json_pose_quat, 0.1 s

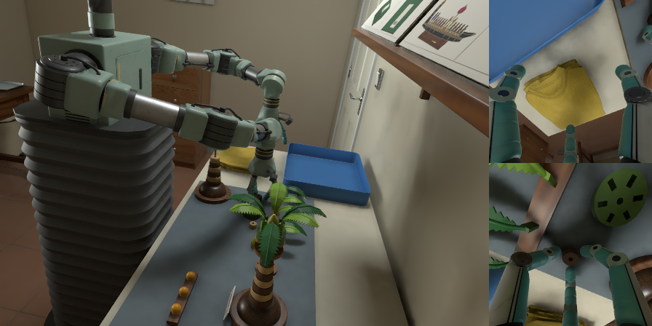R 495 136 30, 0 0 -100, -100 -1 0, 36, tips 0 -26 147, 23 13 147, -23 13 147. L 480 363 139, 0 0 -100, 0 -100 0, 142, tips 0 82 147, 71 -41 147, -71 -41 147. Base. Camera 571 -909 648, -12 89 -43, 98 18 10
{"right": {"position": [0.495, 0.136, 0.030], "rotation": [0.001, 0.711, -0.703, 0.002], "gripper": 0.036, "thumb": [0.000, -0.026, 0.147], "index": [0.023, 0.013, 0.147], "middle": [-0.023, 0.013, 0.147]}, "left": {"position": [0.480, 0.363, 0.139], "rotation": [0.002, -1.000, -0.001, -0.001], "gripper": 0.142, "thumb": [0.000, 0.082, 0.147], "index": [0.071, -0.041, 0.147], "middle": [-0.071, -0.041, 0.147]}, "base": [0.000, 0.000, 0.000]}

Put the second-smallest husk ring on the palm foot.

{"right": {"position": [0.495, 0.135, 0.027], "rotation": [0.000, 0.711, -0.703, 0.003], "gripper": 0.024, "thumb": [0.000, -0.021, 0.147], "index": [0.018, 0.011, 0.147], "middle": [-0.017, 0.009, 0.147]}}
